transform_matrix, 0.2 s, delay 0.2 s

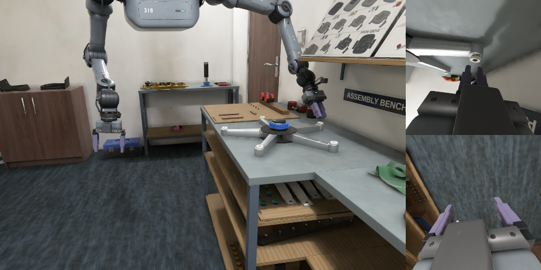R 172 -295 -10, 4 -11 -99, -21 -97 10, 94. L 328 641 72, 67 -5 -74, 8 100 0, 14. Base. Camera 1268 -228 363, -91 29 -30, 31 95 -3
right matrix: 0.978 -0.206 0.036 0.172 -0.201 -0.973 -0.113 -0.295 0.059 0.103 -0.993 -0.010; gripper: 0.094
left matrix: -0.739 0.084 0.668 0.328 0.065 0.996 -0.054 0.641 -0.670 0.004 -0.742 0.072; gripper: 0.014
base: 0.000 0.000 0.000

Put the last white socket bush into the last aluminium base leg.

right matrix: 0.978 -0.206 0.036 0.172 -0.201 -0.973 -0.113 -0.295 0.059 0.104 -0.993 -0.010
left matrix: -0.739 0.081 0.669 0.328 0.062 0.997 -0.052 0.641 -0.671 0.003 -0.742 0.059
